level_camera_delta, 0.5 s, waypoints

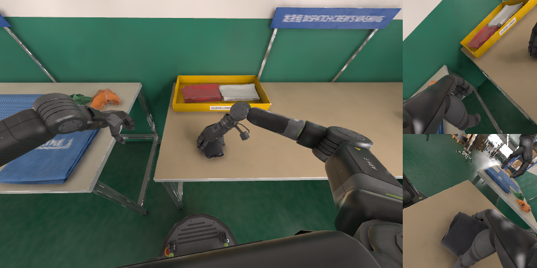R 55 541 358, 0 100 0, -98 0 -20, 96, tips 16 -12 123, 21 104 125, 4 106 125, -13 106 122, -28 104 103. L -285 406 326, 0 100 -1, -12 -1 -99, 50, tips 15 -14 124, 21 -79 125, 4 -79 125, -13 -80 122, -27 -82 110. Base. Head -8 48. Camera 559, 1 78 63, 100 -1 0

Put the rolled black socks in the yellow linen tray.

R497499499501500500466t499522502i500478501m500477500r500478500l501486506 L500500500500500500499t500501500r500499500l499501500 B500500500
